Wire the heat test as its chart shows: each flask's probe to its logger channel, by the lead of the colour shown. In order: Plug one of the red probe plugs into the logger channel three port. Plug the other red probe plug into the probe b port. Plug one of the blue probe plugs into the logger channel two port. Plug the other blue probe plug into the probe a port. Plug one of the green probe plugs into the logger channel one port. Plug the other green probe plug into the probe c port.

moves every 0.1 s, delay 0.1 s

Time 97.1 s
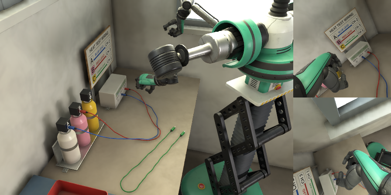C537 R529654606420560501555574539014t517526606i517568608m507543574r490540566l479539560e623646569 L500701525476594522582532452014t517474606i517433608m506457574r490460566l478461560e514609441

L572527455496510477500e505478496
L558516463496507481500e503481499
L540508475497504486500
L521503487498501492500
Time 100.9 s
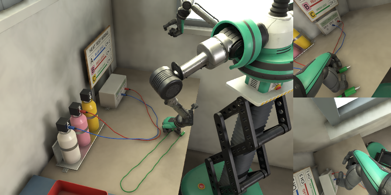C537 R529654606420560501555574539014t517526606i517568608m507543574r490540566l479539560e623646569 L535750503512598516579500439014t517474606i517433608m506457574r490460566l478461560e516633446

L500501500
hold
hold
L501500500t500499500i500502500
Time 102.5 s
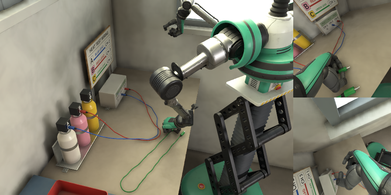C537 R529654606420560501555574539014t517526606i517568608m507543574r490540566l479539560e623646569 L536750503512598516579500439001t518466605i519443607m506457572r490460564l479461558e517634446

L500498500t501492496i501509496m500500497r500500497l501500498
L500490500501499499500m500500497l500500498
L499480501501496498500t501492496m500500497r500500497l500500498
L493473505502489496500m500500497l500500498
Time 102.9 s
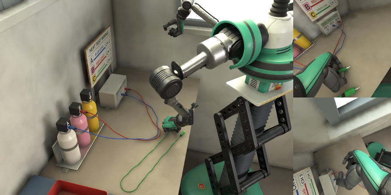C537 R529654606420560501555574539014t517526606i517568608m507543574r490540566l479539560e623646569 L535748503513598516580499440001t518466606i519444608m506457569r490460561l479461555e516632445

L486472512503482493500m500500497r500499497l500499498
L479480520503477490500
L473490525504474489500m500500497r500499498l500499498
L471495527504473488500
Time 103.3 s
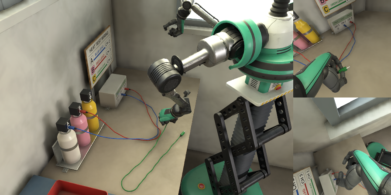C537 R529654606420560501555574539014t517526606i517568608m507543574r490540566l479539560e623646569 L529738510518595525593491465001t518466606i519444608m506457565r490459558l479460553e515625444

L471495528504473488500
L472495527504472489500m500499499r499499499l500499499
L472495527504472489500
L472495527504473489500
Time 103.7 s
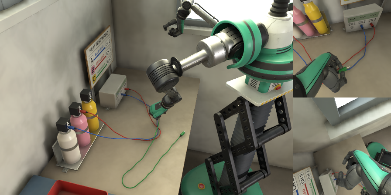C537 R529654606420560501555574539014t517526606i517568608m507543574r490540566l479539560e623646569 L516736522521590539597475504001t518466606i519444608m506456563r490459557l478459551e513627447

L472495527504473489500m500499500r500498499
L473495527504473488500
L473495527504473488500
L473495527504473489500e497510520
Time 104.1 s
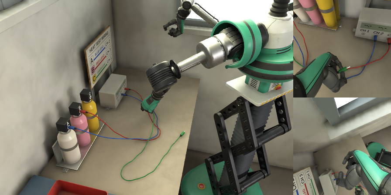C537 R529654606420560501555574539014t517526606i517568608m507543574r490540566l479539560e623646569 L504734535518584552582458539001t518466606i519444608m506455563r490457556l478458551e513631453

L473495527504473489500
L473495528504473489500
L475498526503473488500
L478507522503474489500
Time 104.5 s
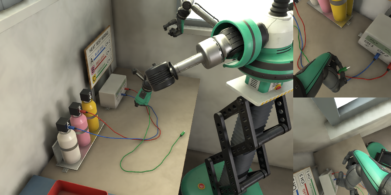C537 R529654606420560501555574539014t517526606i517568608m507543574r490540566l479539560e623646569 L492732548508578562552444564001t518466606i519444608m506455563r490457556l478458551e512636462

L482518515503477491500
L488522508503483493500
L493520503502489496500
L497512500501494498500
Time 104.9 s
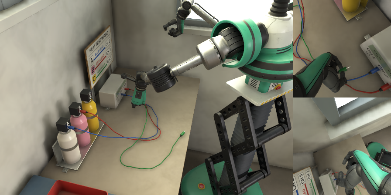C537 R529654606420560501555574539014t517526606i517568608m507543574r490540566l479539560e623646569 L484739554499575566523436573001t518466606i519444608m506455563r490457556l478458551e514644471

hold
L500500500
hold
hold
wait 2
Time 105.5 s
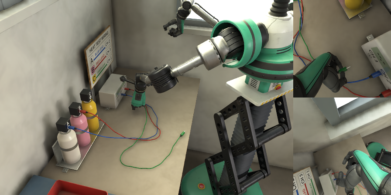C537 R529654606420560501555574539014t517526606i517568608m507543574r490540566l479539560e623646569 L484742554497575566520435574001t518466606i519444608m506455563r490457556l478458551e515646473

L488501503500499500500
L475502507500498499500
L469502509
L470502509500499499500
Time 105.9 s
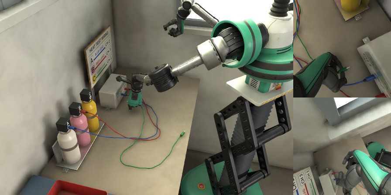C537 R529654606420560501555574539014t517526606i517568608m507543574r490540566l479539560e623646569 L477742556497575566519435574001t518466606i519444608m506455563r490457556l478458551e516647477

L476501506500499500500
L483500504
L491499502
hold
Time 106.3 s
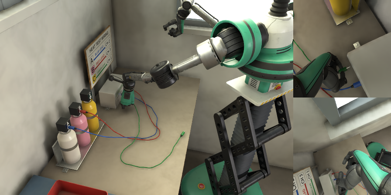C537 R529654606420560501555574539014t517526606i517568608m507543574r490540566l479539560e623646569 L468743559497575566518435574001t518466606i519444608m506455563r490457556l478458551e518649486

hold
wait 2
L498500499
L496500499
L496500500
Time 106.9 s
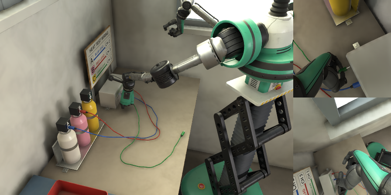C537 R529654606420560501555574539014t517526606i517568608m507543574r490540566l479539560e623646569 L467743558496575566518435574001t518466606i519444608m506455563r490457556l478458551e518649486

L496500501
L496499501
L496499501
L496500501
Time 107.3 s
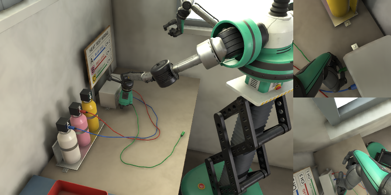C537 R529654606420560501555574539014t517526606i517568608m507543574r490540566l479539560e623646569 L465743559496575566518435574001t518466606i519444608m506455563r490457556l478458551e518649488

L496500501
L497499501
hold
hold
